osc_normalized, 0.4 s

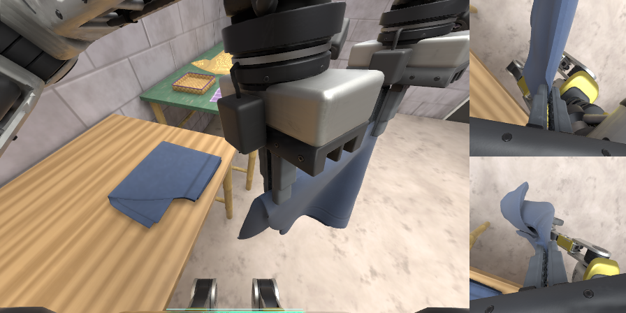R 333 -235 1115, -21 -15 -97, -83 -50 26, 4. L 213 -49 1117, -21 -15 -97, -83 -49 26, 4. Base. Head 0 48. Camera 119 0 1278, 67 0 -74, 0 -100 0

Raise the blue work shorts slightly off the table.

[0.000, 0.000, 0.000, 0.000, 0.000, 0.000, 1.00, 0.000, 0.000, 0.000, 0.000, 0.000, 0.000, 0.90, 0.000, 0.000, 0.025, 0.000, 0.000]
